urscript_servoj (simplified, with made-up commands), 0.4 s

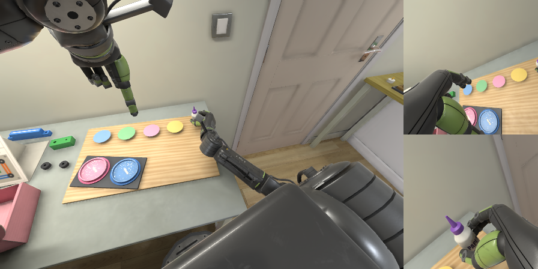R joints 5 24 -19 109 -33 -57 130, 555 -276 81, 87 24 -44, 30 -95 7, 27, tips 14 25 125, 24 66 125, 6 68 125, -10 43 56, -22 42 51. L joints 113 12 -78 102 78 -102 88, 425 -39 377, 0 0 -100, -100 0 0, 96, tips 15 12 123, 24 -105 124, 6 -106 125, -10 -40 66, -21 -39 60. Torso joints 446. Base. Camera 89 -40 590, 55 -32 -77, -50 -87 0
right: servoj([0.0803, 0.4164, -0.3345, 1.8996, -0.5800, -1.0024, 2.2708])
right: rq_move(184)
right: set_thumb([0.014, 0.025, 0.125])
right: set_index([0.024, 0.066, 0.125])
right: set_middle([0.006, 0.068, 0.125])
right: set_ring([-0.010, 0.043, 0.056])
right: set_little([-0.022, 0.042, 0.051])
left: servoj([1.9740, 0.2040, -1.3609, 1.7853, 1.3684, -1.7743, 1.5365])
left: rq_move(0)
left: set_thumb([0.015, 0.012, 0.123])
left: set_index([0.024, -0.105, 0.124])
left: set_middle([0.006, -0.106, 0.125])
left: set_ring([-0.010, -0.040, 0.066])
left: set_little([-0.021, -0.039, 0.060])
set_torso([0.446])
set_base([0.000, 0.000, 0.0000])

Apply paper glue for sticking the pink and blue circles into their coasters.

right: servoj([0.0711, 0.4090, -0.2993, 1.8991, -0.5382, -1.0093, 2.2977])
right: rq_move(223)
right: set_thumb([0.016, 0.036, 0.122])
right: set_index([0.023, 0.062, 0.124])
right: set_middle([0.006, 0.063, 0.123])
right: set_ring([-0.010, 0.043, 0.055])
left: set_index([0.023, -0.106, 0.124])
left: set_little([-0.021, -0.039, 0.061])
set_base([0.000, 0.000, -0.0002])
